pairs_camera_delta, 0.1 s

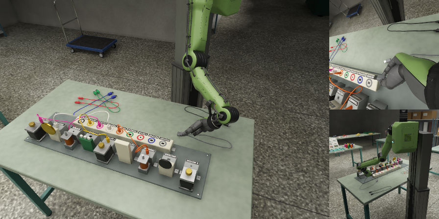R 95 110 928, -83 53 15, 15 -4 99, 3, tips 16 36 124, 15 62 126, 7 45 63, -10 43 55. Base. Camera 796, -1 -75 -66

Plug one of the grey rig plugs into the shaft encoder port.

position x=-6 y=+0 z=-13 rotation rx=-14.0 ry=+3.3 rz=+2.5 grip=-3 thumb thumb_x=+1 thumb_y=+13 thumb_z=-4 index index_x=+2 index_y=-14 index_z=-5 middle middle_x=+0 middle_y=+0 middle_z=+0 ring ring_x=+0 ring_y=+0 ring_z=+0 | base forward=+0 left=+0 turn_left=+0.0
